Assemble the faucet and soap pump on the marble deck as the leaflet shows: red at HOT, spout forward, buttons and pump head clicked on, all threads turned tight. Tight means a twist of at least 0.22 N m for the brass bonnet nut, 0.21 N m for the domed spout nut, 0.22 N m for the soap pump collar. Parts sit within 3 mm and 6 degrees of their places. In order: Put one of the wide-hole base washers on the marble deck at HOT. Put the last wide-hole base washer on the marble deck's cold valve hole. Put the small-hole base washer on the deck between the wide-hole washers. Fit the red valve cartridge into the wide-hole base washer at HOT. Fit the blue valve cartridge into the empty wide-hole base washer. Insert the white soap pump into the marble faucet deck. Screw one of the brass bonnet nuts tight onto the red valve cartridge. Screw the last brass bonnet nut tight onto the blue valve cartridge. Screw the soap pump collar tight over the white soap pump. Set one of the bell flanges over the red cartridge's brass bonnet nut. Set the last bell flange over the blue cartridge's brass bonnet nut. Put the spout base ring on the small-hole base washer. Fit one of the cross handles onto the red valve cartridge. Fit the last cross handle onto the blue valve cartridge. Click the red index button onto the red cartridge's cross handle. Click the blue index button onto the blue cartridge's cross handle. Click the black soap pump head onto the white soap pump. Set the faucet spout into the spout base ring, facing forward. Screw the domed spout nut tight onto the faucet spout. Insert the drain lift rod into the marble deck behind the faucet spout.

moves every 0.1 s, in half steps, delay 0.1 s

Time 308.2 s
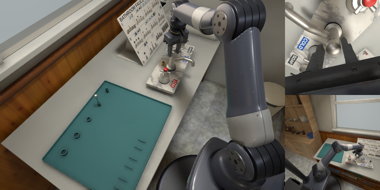C554 R537655427501600500412501452038e558563351

R499498498500492500500
R502500499500452500500
R502500499500408500500
R501498497500388500500
R499498498500384500500
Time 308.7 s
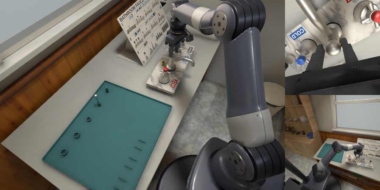C554 R537656427501600500443500418038e558563351

R500498500501382502500
R502498499501382502500
R501498497500384500500
R501498497502384499500
R502500499502382499500
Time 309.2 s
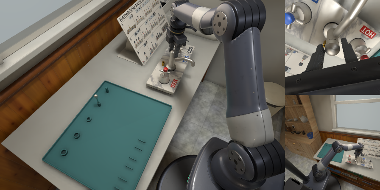C554 R537655427500600500548500412038e558563351

R502498499500384500500
R501500497500384500500
R501498497500384500500
R500498500500384500500
R500500500502384499500
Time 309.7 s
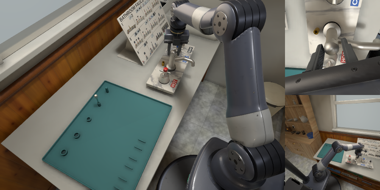C554 R537655427500600500600500504038e558563351

R501498497502384499500
R501496497500382500500
R502498499500384500500
R502500499500384500500
R501500497500382500500
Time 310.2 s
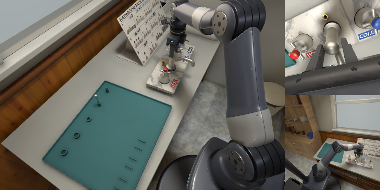C554 R537655427500600500541500591038e558563351

R499498498501384502500
R500498500503382501500
R502498499502382499500
R501498497502382499500
R501500497500384500500
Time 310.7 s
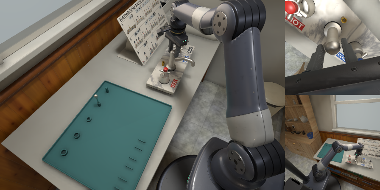C554 R537655427500600500437500577038e558563351

R502498499500384500500
R500498500500390500462
R499498498503432501500
R501500497501476502500
R502500496500496500500
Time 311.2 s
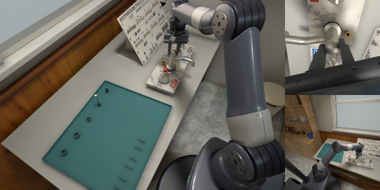C554 R537655428500600501400500503030e558563351

hold
hold
R502500496500550500500
R503500498498600501500
R503500498498618501500
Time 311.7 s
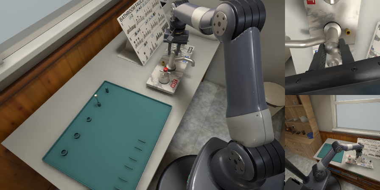C554 R537655428500600500404500527029e558563351

R503500498498618501500
R503500498498620501500
R503500498498618501500
R503500498500616500500
R503500498499618498500
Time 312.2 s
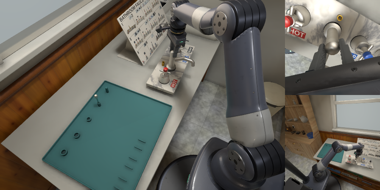C554 R537655427500600500481500598029e558563351

R502500499497618499500
R502500499498618501500
R502500499498620501500
R502500499498618501500
R504500500498618501500
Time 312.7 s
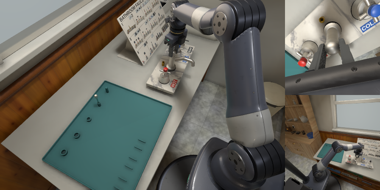C554 R537656427500600500580500561029e558563351

R504500500500618500500
R504500500500618500500
R504500500500618500500
R504500500498620501500
R504500500498620501500
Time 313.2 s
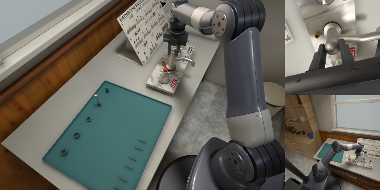C554 R536656427500600500590500456029e557563351

R504500500500618500500
R504500500500618500500
R506500499500618500500
R506500499500618500500
R506500499500618500500
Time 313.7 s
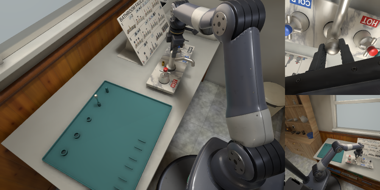C554 R536656427500600500501500400029e558563351

R505500497497620499500
R505500497497618499500
R505500497498610501510
R505500497500568500509
R502498499500524500500
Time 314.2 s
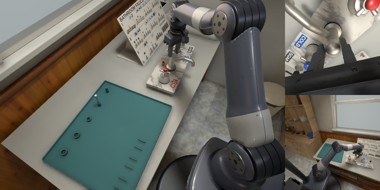C554 R537656427500600500414500449038e558563351

R499498498
R501498497500492500500
R501498497500452500500
R501498497500406500500
R502500499500386500500
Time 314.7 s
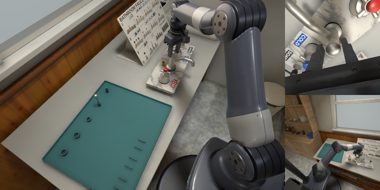C554 R537656427500600500426500432038e558563351

R502500499500384500500
R502498499502384499500
R499498498502382499500
R499498498500382500500
R501500497500384500500
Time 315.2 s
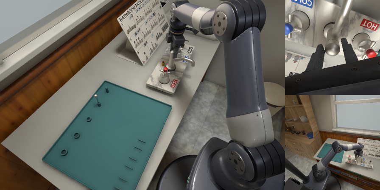C554 R537656427500600500528500404038e558563351

R502498499500384500500
R502498499500382500500
R502498499501384502500
R501498497503382501500
R499498498502382499500
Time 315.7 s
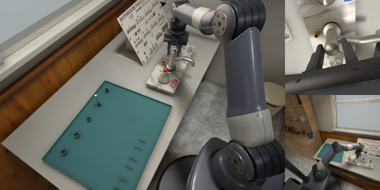C554 R537656427500600500598500481038e558563351

R499500498500384500500
R502500499500384500500
R502498499502382499500
R501498497502384499500
R501498497500384500500
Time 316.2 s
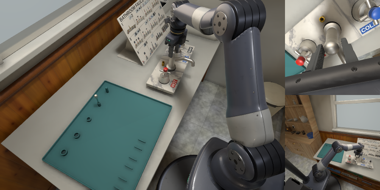C554 R537656427500600500560500580038e558563351

R502498499500382500500
R502500499502382499500
R500500500502384499500
R499498498500384500500
R501498497500384500500
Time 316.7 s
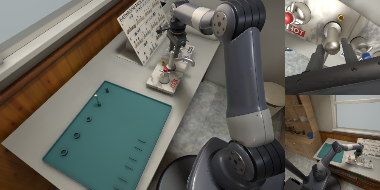C554 R537656427500600500456500590038e558563351

R502498499501382502500
R502498499501384502500
R501498497502392499462
R499498498502432499500
R501498497500476500500
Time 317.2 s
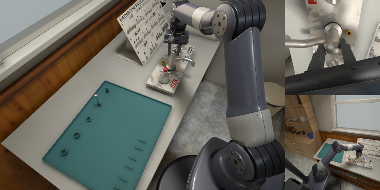C554 R537656427500600500400500507030e558563351

hold
hold
hold
R503500498500550500500
R503500498500598500500
R503500498500616500500
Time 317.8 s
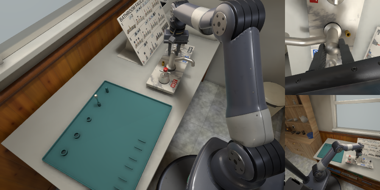C554 R537656427500600500401500517029e558563351

R503500498500618500500
R503500498498620501500
R503500498498620501500
R503500498500618500500
R503500498500618500500
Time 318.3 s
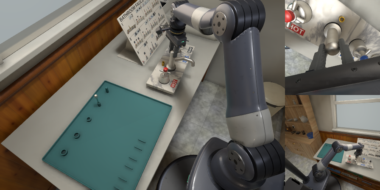C554 R536656427500600500470500595029e558563351

R503500498498620501500
R503500498498620501500
R503500498498618501500
R503500498498618501500
R503500498498618501500
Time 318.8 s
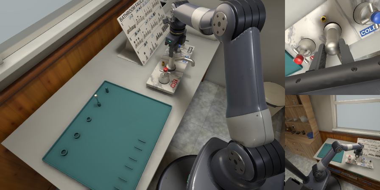C554 R537656427500600501571499571029e558563351

R503500498498618501500
R503500498498618501500
R503500498498620501500
R503500498498620501500
R503500498498618501500
